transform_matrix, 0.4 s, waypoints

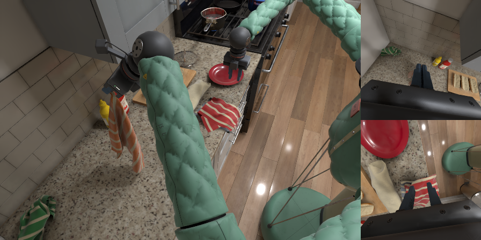R 609 -237 615, 0 0 -100, -99 14 0, 31. L 879 294 952, 77 2 -64, 2 -100 0, 2. Base. Camera 500 662 1366, 28 -58 -76, -94 -34 -8
right matrix: -0.144 -0.990 0.004 0.609 -0.990 0.144 0.003 -0.237 -0.003 -0.004 -1.000 0.615; gripper: 0.031
left matrix: 0.641 0.023 0.767 0.879 0.012 -1.000 0.019 0.294 0.767 -0.003 -0.641 0.952; gripper: 0.002
base: 0.000 0.000 0.000

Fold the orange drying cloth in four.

right matrix: -0.144 -0.990 0.002 0.611 -0.990 0.144 0.002 -0.236 -0.002 -0.002 -1.000 0.614
left matrix: 0.643 0.022 0.765 0.882 0.012 -1.000 0.019 0.294 0.766 -0.002 -0.643 0.949; gripper: 0.000
base: -0.084 0.018 -0.003
